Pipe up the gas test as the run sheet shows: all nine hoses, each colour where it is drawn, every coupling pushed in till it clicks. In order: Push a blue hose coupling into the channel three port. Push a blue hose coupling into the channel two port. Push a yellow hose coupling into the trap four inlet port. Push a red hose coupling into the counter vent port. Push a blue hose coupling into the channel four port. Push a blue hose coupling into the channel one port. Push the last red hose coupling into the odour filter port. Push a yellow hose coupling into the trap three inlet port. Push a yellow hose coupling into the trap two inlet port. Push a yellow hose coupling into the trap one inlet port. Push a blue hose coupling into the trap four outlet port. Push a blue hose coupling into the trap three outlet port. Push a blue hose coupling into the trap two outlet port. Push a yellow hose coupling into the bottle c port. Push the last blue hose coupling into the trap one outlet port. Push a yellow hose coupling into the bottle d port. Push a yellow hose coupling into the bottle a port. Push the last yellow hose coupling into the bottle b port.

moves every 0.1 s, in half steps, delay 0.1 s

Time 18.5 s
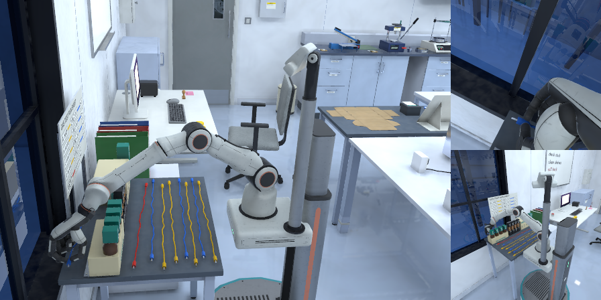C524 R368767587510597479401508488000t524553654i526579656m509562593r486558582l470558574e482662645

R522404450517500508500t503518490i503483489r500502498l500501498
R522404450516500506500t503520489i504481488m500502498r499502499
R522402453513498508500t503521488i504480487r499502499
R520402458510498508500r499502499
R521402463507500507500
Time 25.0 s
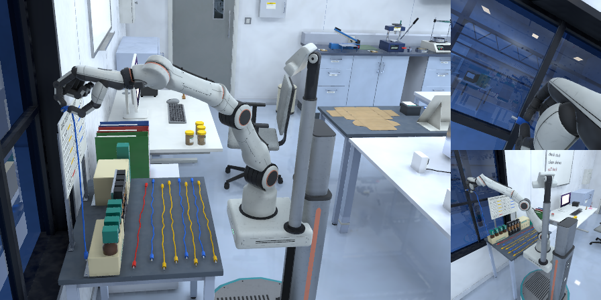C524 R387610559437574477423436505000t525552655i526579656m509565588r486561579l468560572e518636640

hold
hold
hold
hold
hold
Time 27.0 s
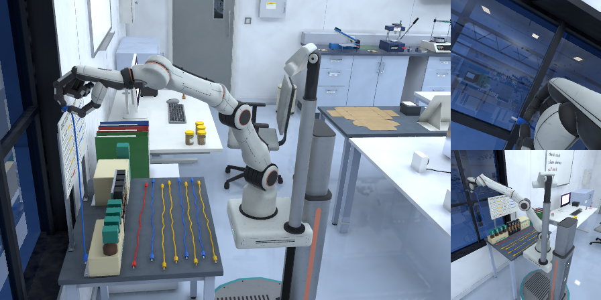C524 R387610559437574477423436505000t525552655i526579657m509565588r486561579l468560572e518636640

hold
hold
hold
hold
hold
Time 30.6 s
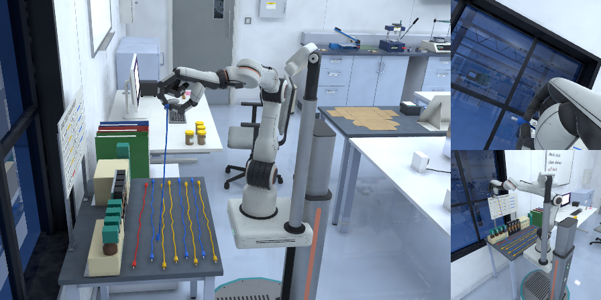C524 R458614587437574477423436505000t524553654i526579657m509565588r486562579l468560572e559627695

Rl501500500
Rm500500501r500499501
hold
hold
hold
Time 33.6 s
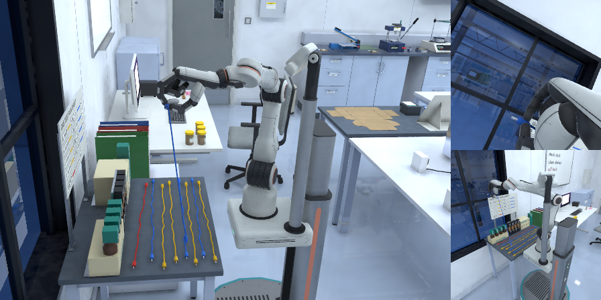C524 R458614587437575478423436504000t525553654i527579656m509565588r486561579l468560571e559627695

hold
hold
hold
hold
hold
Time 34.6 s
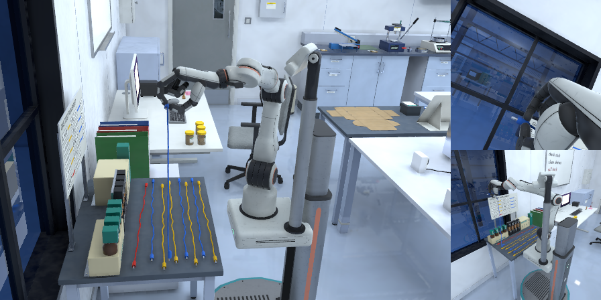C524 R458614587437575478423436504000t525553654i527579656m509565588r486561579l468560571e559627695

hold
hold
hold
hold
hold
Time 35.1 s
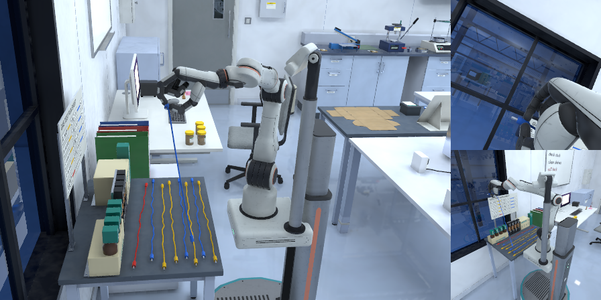C524 R458614587437575478423436504000t525553654i527579656m509565588r486561579l468560571e559627695

hold
hold
hold
hold
hold
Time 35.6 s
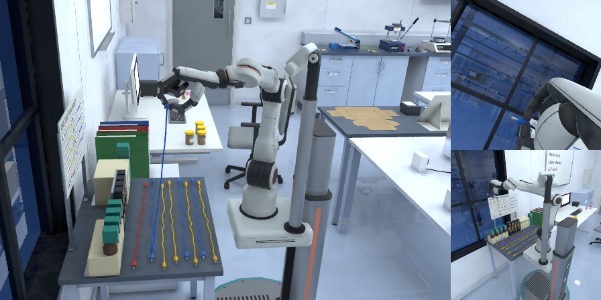C524 R458614587437575478423436504000t525553654i527579656m509565588r486561579l468560571e559627695

hold
hold
hold
hold
hold
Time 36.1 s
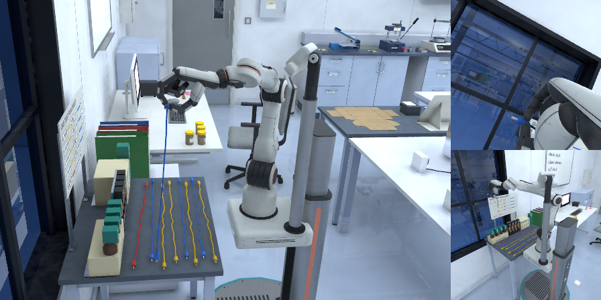C524 R458614587437575478423436504000t525553654i527579656m509565588r486561579l468560571e559627695

hold
hold
hold
hold
hold
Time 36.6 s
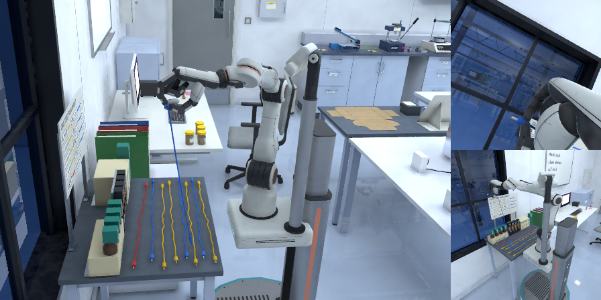C524 R458614587437575478423436504000t525553654i527579656m509565588r486561579l468560571e559627695

hold
hold
hold
hold
hold
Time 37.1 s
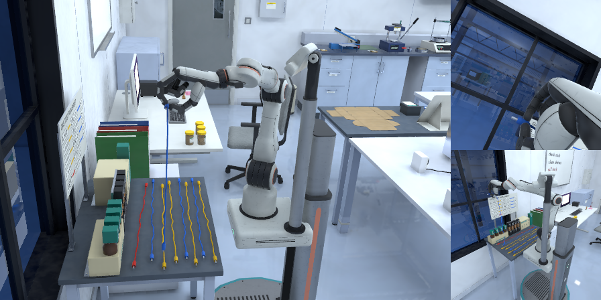C524 R458614587437575478423436504000t525553654i527579656m509565588r486561579l468560571e559627695

hold
hold
hold
hold
hold
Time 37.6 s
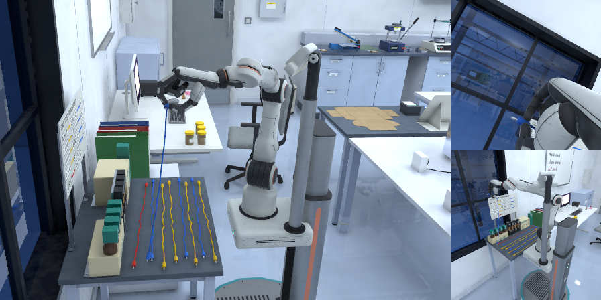C524 R458614587437575478423436504000t525553654i527579656m509565588r486561579l468560571e559627695

hold
hold
hold
hold
hold
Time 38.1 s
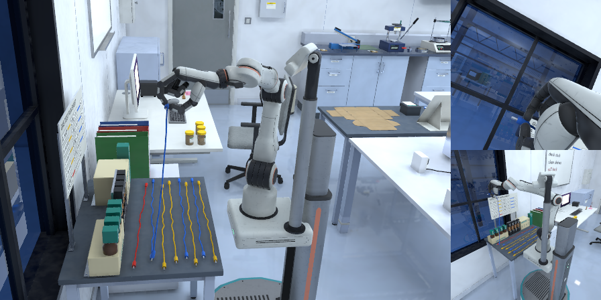C524 R458614587437575478423436504000t525553654i527579656m509565588r486561579l468560571e559627695

hold
hold
hold
hold
hold
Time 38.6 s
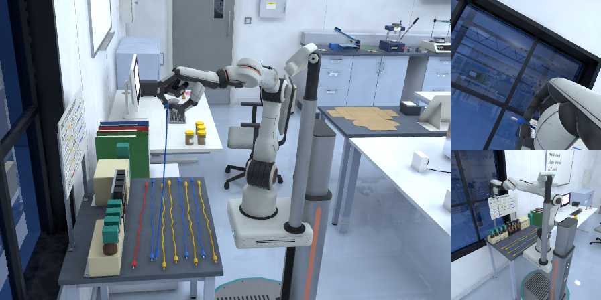C524 R458614587437575478423436504000t525553654i527579656m509565588r486561579l468560571e559627695

hold
hold
hold
hold
hold
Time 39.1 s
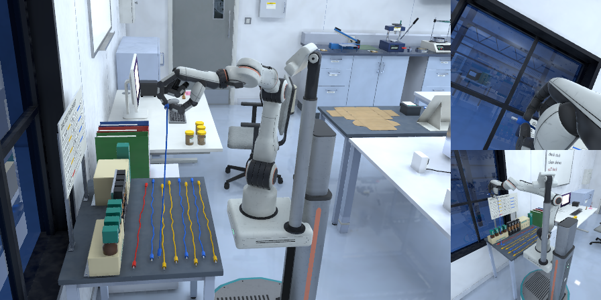C524 R458614587437575478423436504000t525553654i527579656m509565588r486561579l468560571e559627695

hold
hold
hold
Rt503510495i501492496m500499501l501500501
hold
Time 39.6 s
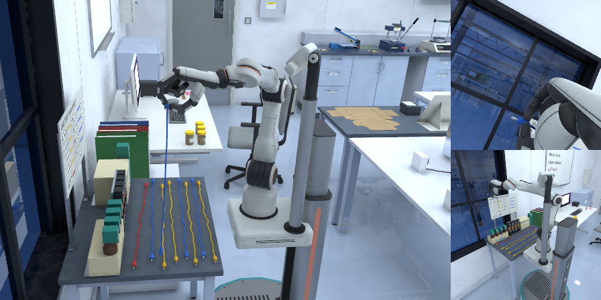C524 R458614587437575478423436504000t525553654i527579656m509565588r486561579l468560571e559627695

hold
hold
hold
hold
hold
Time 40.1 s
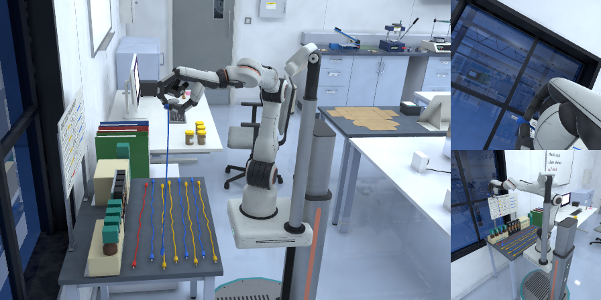C524 R458614587437575478423436504000t526552654i526579656m509564589r486561579l469560572e559627695

hold
hold
hold
hold
hold
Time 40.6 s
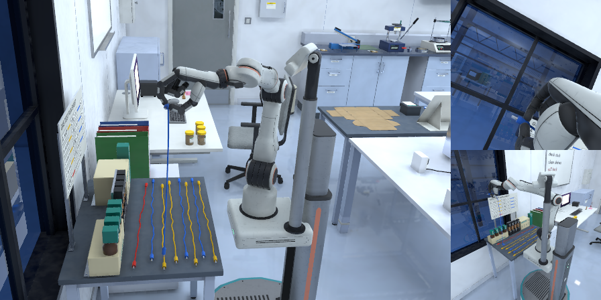C524 R458614587437575478423436504000t526552654i526579656m509564589r486561579l469560572e559627695

hold
hold
hold
hold
hold
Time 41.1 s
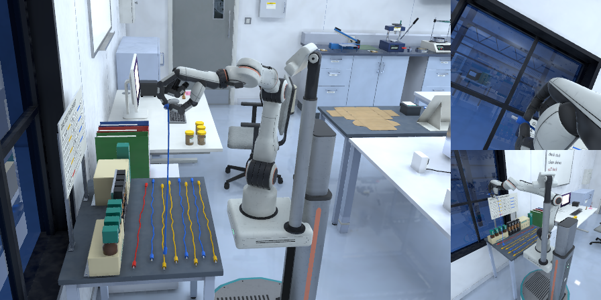C524 R458614587437575478423436504000t526552654i526579656m509564589r486561579l469560572e559627695

hold
hold
Rt500510495
hold
hold
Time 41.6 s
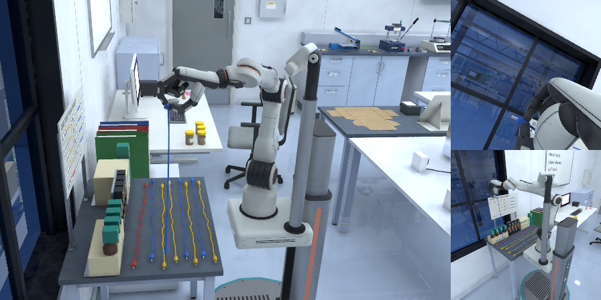C524 R458614587437575478423436504000t525552654i526579656m509564589r486561579l469560572e559627695

hold
hold
hold
hold
hold
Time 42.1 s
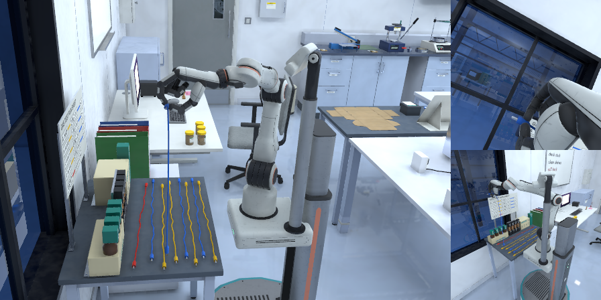C524 R458614587437575478423436504000t525553654i526579656m509564589r486561579l469560572e559627695

hold
hold
hold
hold
hold
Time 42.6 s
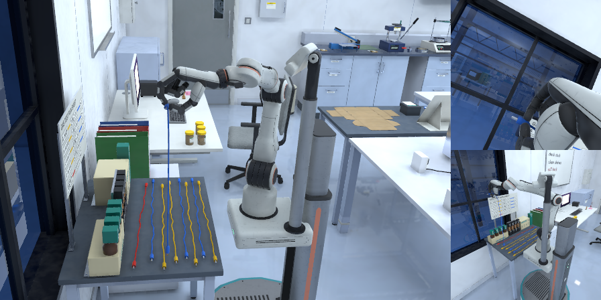C524 R458614587437575478423436504000t525553654i526579656m509564589r486561579l469560572e559627695

hold
hold
hold
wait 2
R504516509
R505534518500502500500
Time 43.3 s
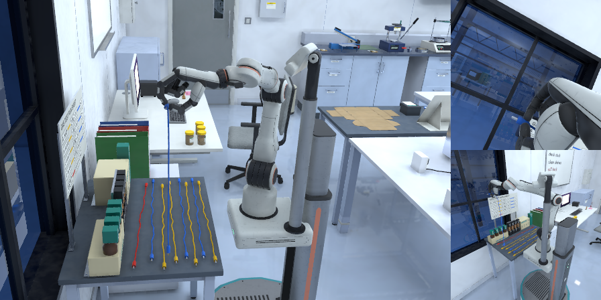C524 R458614587437575478423436504000t525553654i526579656m509564589r486561579l469560572e559627695

R503550527498504501500
R499560532500508500500
R493566533500512500500
R489568534502514499500t502512494i502490495
R489570538501516497500t502515492i502487493
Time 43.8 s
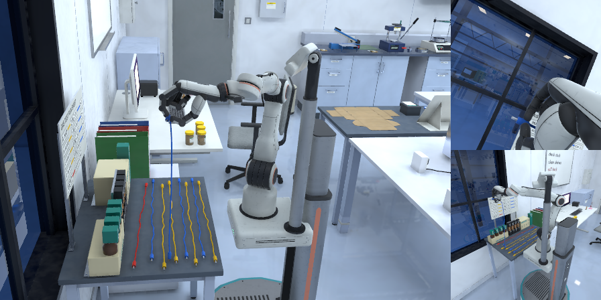C524 R458628594435574480424436509000t525553654i526579656m509564589r486561579l469560572e562629702

R488570541501518497500t502517491i503485492
R487570549501522497500t502519490i503483491
R483568559501528494500t503521488i504481489
R483562566500532493500t503522487i504480488
R481558570499536491500
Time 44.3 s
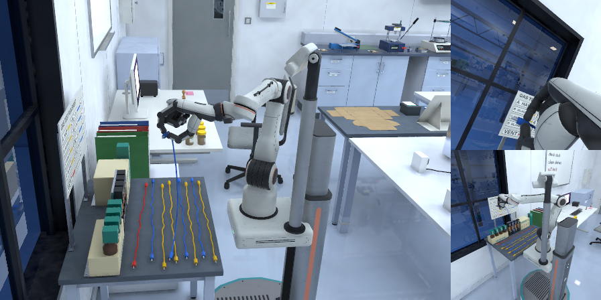C524 R455648607434575492426437524000t524553654i526579657m509564589r486561579l469560572e564630703

R480554572499538491500
R480552572499536491500
R481552574496536491500
R481552577496538491500
R480552580495538489500
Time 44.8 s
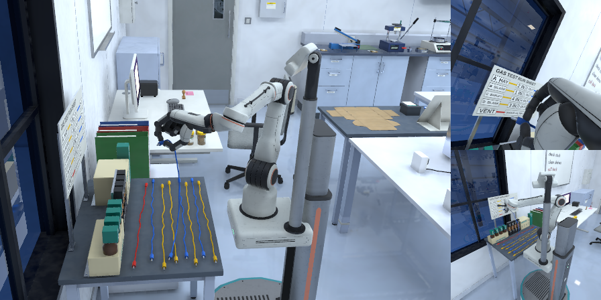C524 R450662625440579508432443546000t525553654i528579657m509564589r486561579l469560572e566629698

R480552580493536490500
R480552582491536489500
R480552582491534489500
R481552584489534490500
R482550586489534490500
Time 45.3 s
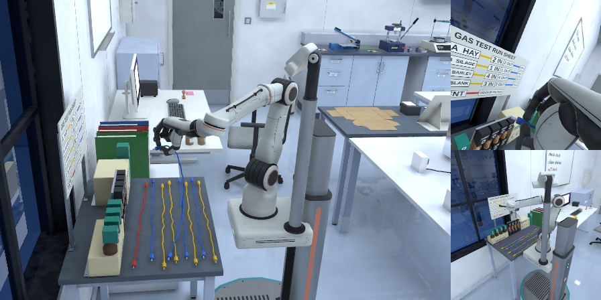C524 R445678650454587519448456573000t525553654i528579657m509564589r486561579l469560572e568627690

R480548587486534490500
R479548585485532491500
R480550587483532492500
R481550589484532494500
R478548588484532494500
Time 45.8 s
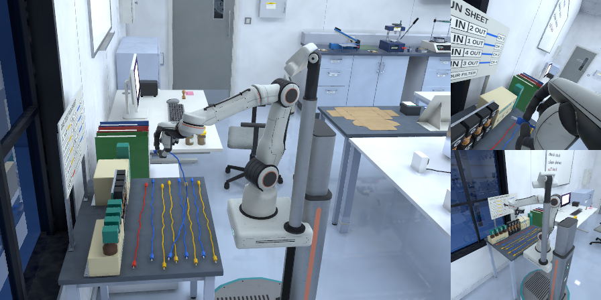C524 R441693673468593518469472591000t525553654i528579657m509564589r486561579l469560572e567625681

R478548588483532496500
R480548587483532499500
R481550589483530499500
R481546584483530499500
R482544579486528500500
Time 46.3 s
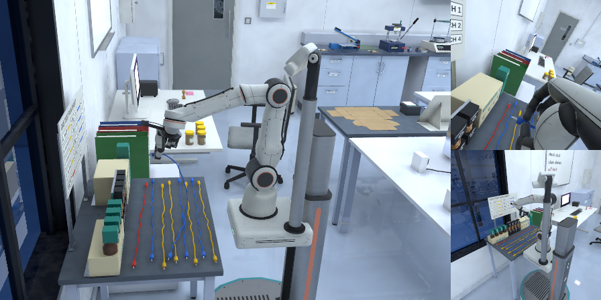C524 R436707696476597509497490599000t525553654i528579657m509564589r486561579l469560572e557624673

R485534562489522502500
R490522543492516503500
R494508520
R497500507500502500500
Rt503520488i502482489
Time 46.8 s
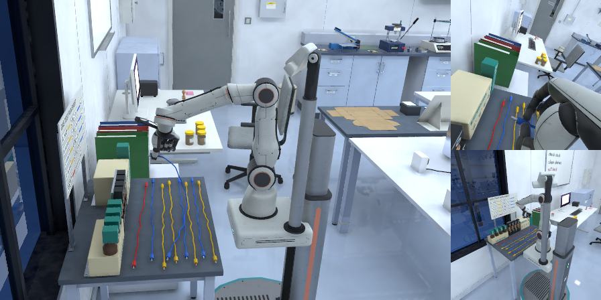C524 R433716710476597502514501599000t525553654i528579657m509564589r486561579l469560572e547623672

Rt502516491i501486492m500501499r500501499l500500499
Rt502512494i500490495m500501498r500501498
Rt502510495i501492496
R500500500m499500500r499500500
R499502498m500500501l501500501
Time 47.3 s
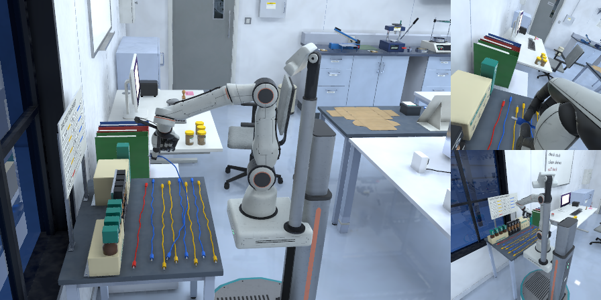C524 R433715711477597503514501599000t525553654i526579657m509565587r486562578l468560571e547623672

hold
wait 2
R502498499
B496497500
B487490500
B474481500
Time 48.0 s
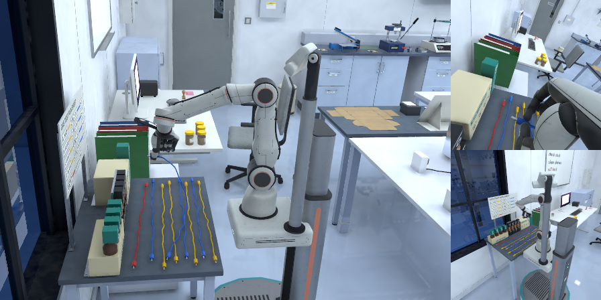C524 R433716710477597503514501599000t525553654i527579657m509565588r485562579l468560572e547623672

B464473500
Rm500499501 B460470500
B463473501
B472479501
B485489500
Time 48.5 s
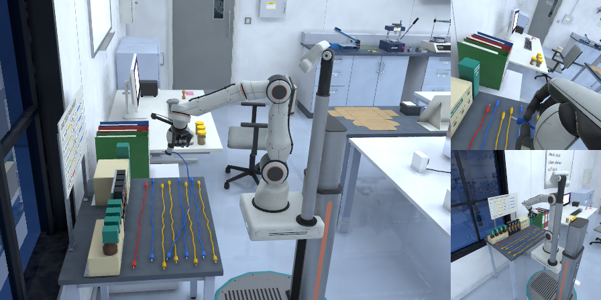C524 R450716726477597503514501599000t525553654i527579657m509564589r485562579l468560572e563623688

hold
hold
hold
hold
hold
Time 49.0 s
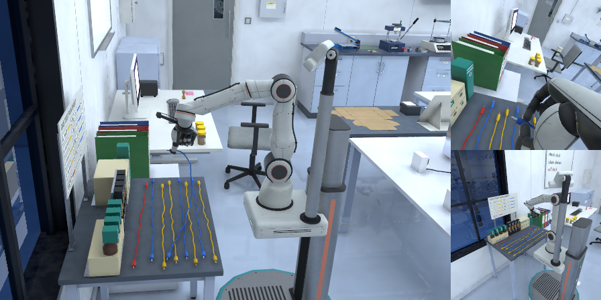C524 R453716729477597503514501599000t525553654i527579657m509564589r485562579l468560572e567623691

hold
hold
R500502500
R500510500e500510500
R503522501e502526499
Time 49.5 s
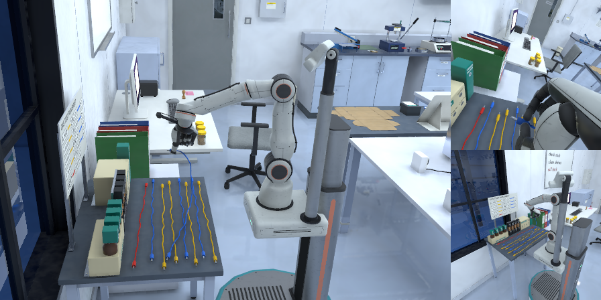C524 R453716729477597503514501599000t525553654i527579657m509564589r485562579l468560572e567623691

R503536501e503538501
R501546502e500542500
R500554500e496542501
R500546500e498540501
R502540499e500540500
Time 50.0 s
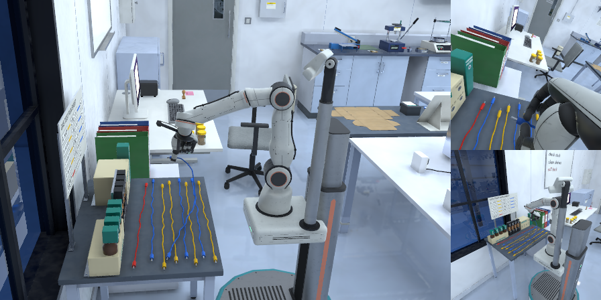C524 R453727729477597503514501599000t525553654i527579657m509564589r485562579l468560572e566633691

R503538501e503540501
R501538502e502540499
R500536500e500540500
R500534500e502540499
R500538500e500542500
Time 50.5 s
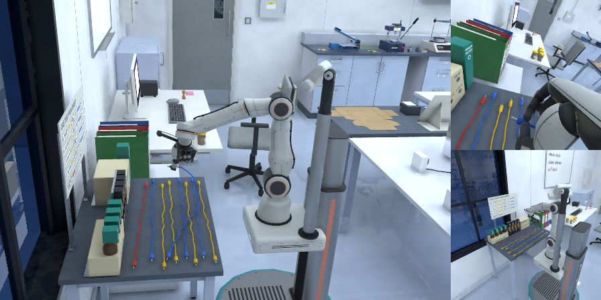C524 R453738729477597503514501599000t525553654i527579657m509564589r485562579l468560572e566644691

R501542502e500542500
R503540501e502542499
R503528501e504542499
R500514500e504528499
R500504500
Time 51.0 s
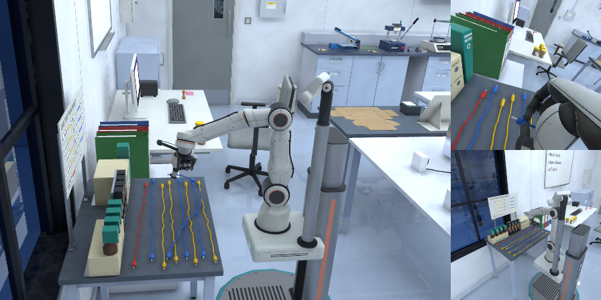C524 R453748729477597503514501599000t525553654i527579657m509564589r485562579l468560572e567655691

hold
hold
hold
hold
R487510509500496500500
R469520518500492500500
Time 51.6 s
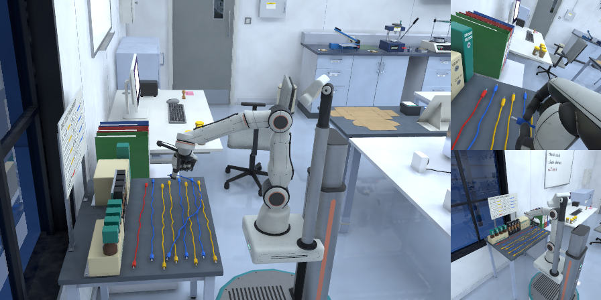C524 R453749729477597503514501599000t525553654i527579657m509564589r485562579l468560572e567656691

R446532528500490500500
R432540535501486502500t502512494i501489494
R422548538501482502500t503514492i502487492
R421548540501480502500t503517491i503485491
R421544540502482503500t503519489i503483490
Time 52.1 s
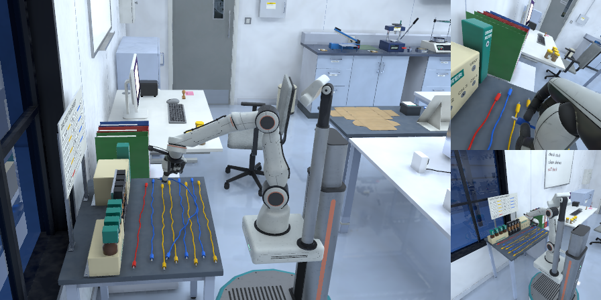C524 R438758736477597500503501600000t525553654i526579657m509564589r485562579l468560572e552658692

R420540535501482504500t503521488i503481488
R424530523501486504500t503522487i499480487
R432516513502492503500
R444506503i503480488
R457500497
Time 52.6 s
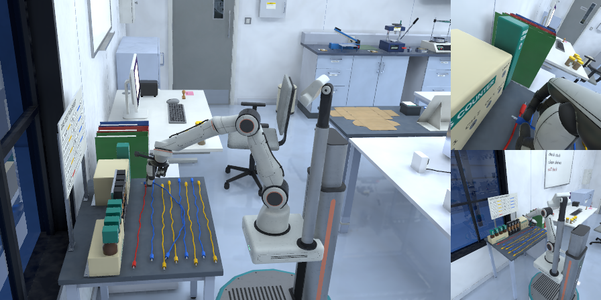C524 R417768744478597497489501599000t525553654i527579656m509564589r485562579l468560572e533665697

R478498495
hold
hold
R501496502t504518489i502484490m500501499
Rt503514492i501488493m500501498r500501498l500500499
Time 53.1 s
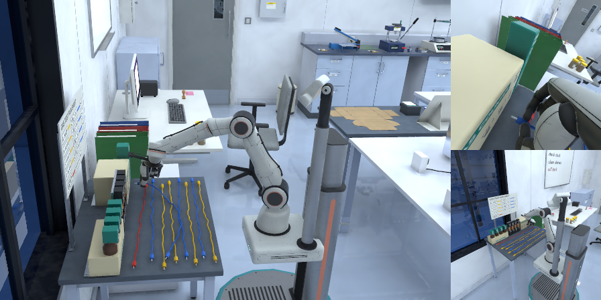C524 R411769744477597497488500599000t525553654i527579657m509564589r485562579l468560572e529667697

R496496501t503510495i501492496
R484496498501498497500r500500499l501500500
R476496496m500500501r500499501
R477498498501500497500
R482496498501500497500t502513493i502490495l501500501
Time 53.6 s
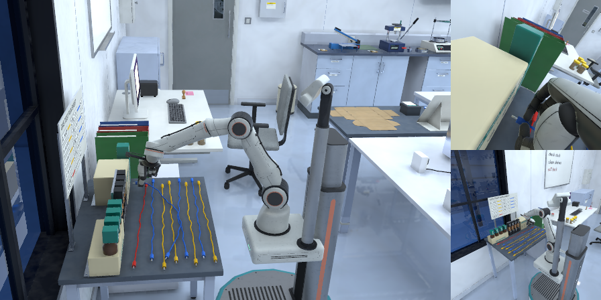C524 R408768744478598497488500599000t526552654i526579656m509565587r485562578l468560571e526668697

R484498498t502515492i502488493m500499501
R486498497t502514492
R487498499t502510495i501492496
R489498498
Rt503513494i502490495
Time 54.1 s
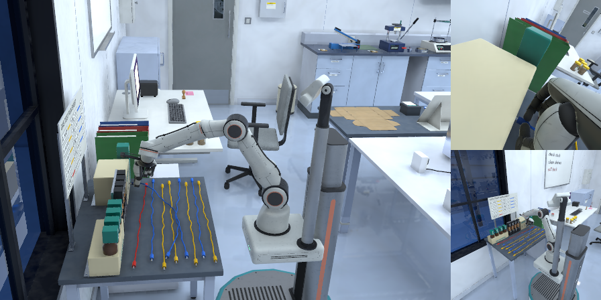C524 R404768743480598498488500599000t525552654i526579656m510564589r485561579l468560572e522671698

Rt503515492i502488493
Rt504517491i503485492
Rt504519489i504483490
R500496500t504522487i504480488
R507496500
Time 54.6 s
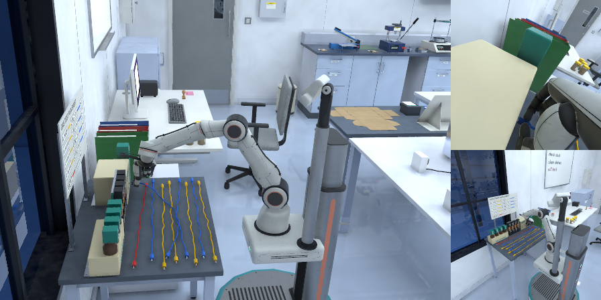C524 R403768743479598498488500599000t525553654i526579656m510564589r485561579l468560572e522671698

R514498500
R520500501t503521488i503482489
R521498503t503516491i502486492m500501499r500501499l500500499
R521498503t502512494i501490495m500501498r500501498
R516496502t502510495i501492496r500501499
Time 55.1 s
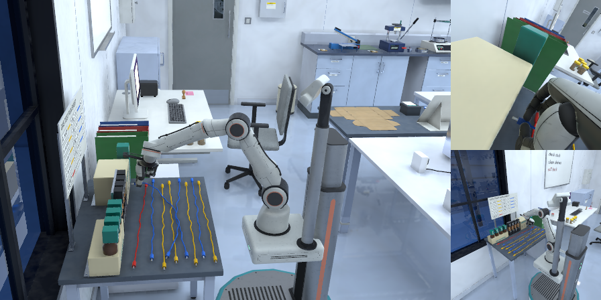C524 R407768744479598498488500599000t525553654i527579657m509564588r486562578l468560571e524669697

Rm499500500l501500501
R503498501m500500501r500500501
hold
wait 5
R499498498499500506500
R494498499498498508500
